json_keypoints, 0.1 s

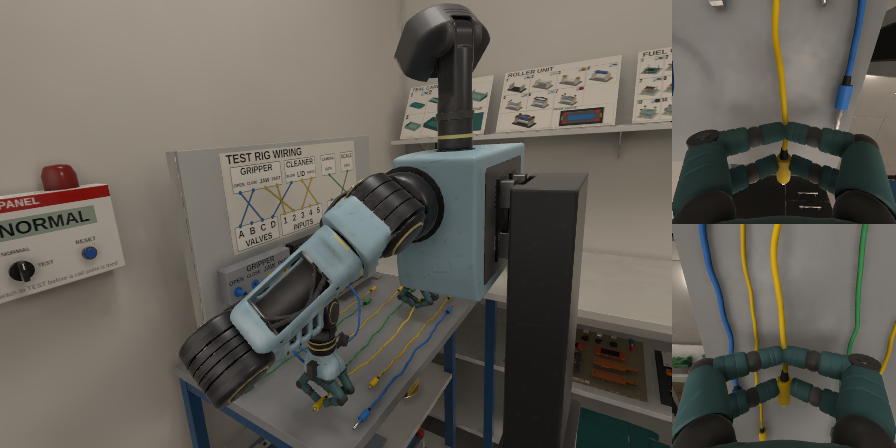R 298 -344 38, 0 0 -100, 100 4 0, 0, tips 19 -6 106, 19 5 106, -19 12 107, -19 -11 107. L 280 156 38, 0 0 -100, -100 -4 0, 0, tips 19 6 106, 19 -5 106, -19 -11 107, -19 11 107. Base. Camera -187 670 602, 60 -77 -23, -80 -60 -8
{"right": {"points": [297.5, -343.5, 157.9, 288.0, -344.1, 37.8, 308.0, -343.3, 37.9], "thumb": [18.6, -5.8, 106.2], "index": [18.6, 5.5, 106.1], "middle": [-18.6, 11.5, 106.9], "ring": [-18.6, -11.2, 106.5]}, "left": {"points": [279.2, 155.5, 157.5, 269.5, 155.7, 37.5, 289.5, 156.5, 37.6], "thumb": [18.6, 5.6, 106.3], "index": [18.6, -5.4, 105.7], "middle": [-18.6, -11.4, 106.5], "ring": [-18.6, 11.3, 106.5]}, "base": [0.0, 0.0, 0.000]}

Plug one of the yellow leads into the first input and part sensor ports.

{"right": {"points": [298.7, -343.8, 160.8, 288.8, -344.2, 40.8, 308.7, -343.3, 40.8], "thumb": [18.6, 5.3, 96.1], "index": [18.6, -10.4, 91.1], "middle": [-18.6, -6.9, 91.0], "ring": [-18.6, 6.3, 90.9]}, "left": {"points": [280.1, 154.7, 160.9, 270.0, 155.1, 40.9, 290.0, 155.9, 40.9], "thumb": [18.6, -4.8, 96.6], "index": [18.6, 10.3, 90.8], "middle": [-18.6, 6.5, 90.3], "ring": [-18.6, -6.8, 90.3]}, "base": [0.1, 0.0, 0.000]}
